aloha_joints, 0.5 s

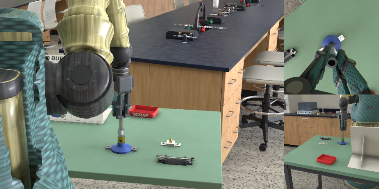R joints 143 0 -9 123 -165 21 -138, 606 -290 1012, 0 0 -100, 89 46 0, 17. Torso joints 740. Camera -848 -328 1575, 95 -3 -32, -3 -100 0
[2.494, -0.002, -0.150, 2.147, -2.882, 0.366, -2.416, 0.16, 0.740]

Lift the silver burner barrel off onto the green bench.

[2.497, -0.004, -0.152, 2.146, -2.879, 0.371, -2.644, 0.00, 0.740]
